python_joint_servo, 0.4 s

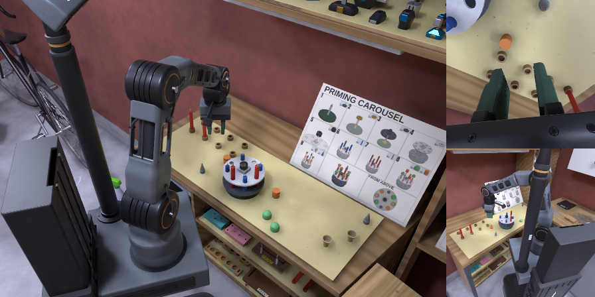R joints -51 11 110 0 60 -22, 310 311 167, 0 -1 -100, -96 29 0, 32. Torso joints 531. Base. Camera 79 -675 922, 19 74 -64, 97 -26 -2
arm.servo_j([-0.897, 0.184, 1.925, -0.005, 1.042, -0.378])
arm.gripper.move(0.032)
torso.move(0.531)
base.move(0.000, 0.000, 0.000)

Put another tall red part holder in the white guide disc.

arm.servo_j([-1.030, 0.423, 1.641, 0.001, 1.081, -0.247])
